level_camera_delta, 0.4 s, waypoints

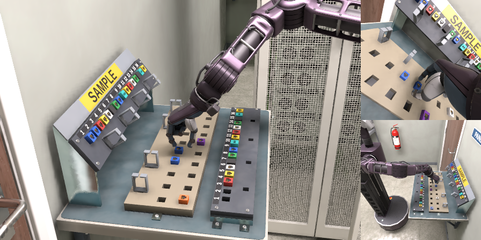R -21 542 886, 1 100 -1, -98 1 20, 15, tips 13 20 104, 13 59 106, 6 37 62, -8 34 56, -18 33 50. Base. Camera 597, -2 47 88, 100 5 0

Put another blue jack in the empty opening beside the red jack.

R492505515500500500499t500500500i499500500m500500501r500500500l500500500 B500500500
